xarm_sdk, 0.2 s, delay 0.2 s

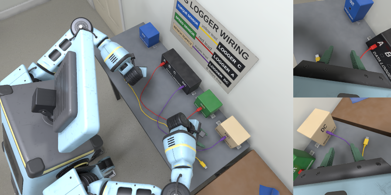R 616 -355 887, 46 -56 -69, -78 -62 -2, 51. L 574 170 886, 44 54 -72, 79 -62 2, 55. Base. Camera 277 -370 1836, 22 34 -91, 83 -55 0
right.set_servo_cartesian([615.9, -355.1, 886.6, -178.5, -46.6, -52.7])
right.set_gripper_position(392)
left.set_servo_cartesian([574.4, 170.3, 886.0, 178.7, -44.1, 52.7])
left.set_gripper_position(424)
base.move(0.0, 0.0, 0.0)

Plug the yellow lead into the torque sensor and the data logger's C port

right.set_servo_cartesian([573.7, -422.5, 870.2, -179.0, -46.9, -69.5])
left.set_servo_cartesian([513.2, 184.6, 869.6, 179.0, -43.7, 70.1])
base.move(0.1, 0.0, 0.0)
